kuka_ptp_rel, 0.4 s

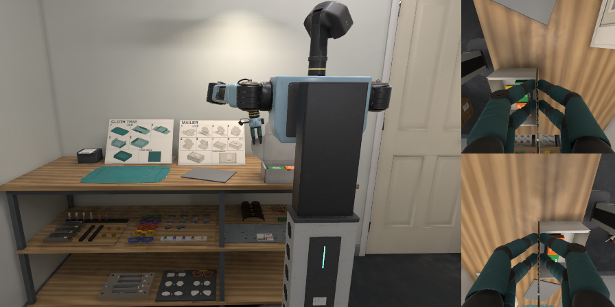R joints 92 35 -102 79 100 -74 -138, 553 -159 192, 0 15 -99, -100 1 0, 0, tips 18 -5 130, 19 8 130, -19 8 131, -19 -6 131. L joints 91 31 -100 76 99 -76 -139, 557 138 192, -1 -14 -99, 100 -3 -1, 0, tips 18 5 130, 19 -8 131, -19 -7 131, -19 6 130. Torso joints 792. Base. Camera -988 344 514, 97 -4 -25, -4 -100 1

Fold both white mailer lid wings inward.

R: PTP_REL {A1 0.62, A2 2.31, A3 -0.51, A4 4.86, A5 -1.97, A6 1.81, A7 10.55}
R: GRIP(0.3)
L: PTP_REL {A1 0.58, A2 2.73, A3 -0.52, A4 5.48, A5 -2.08, A6 2.19, A7 10.52}
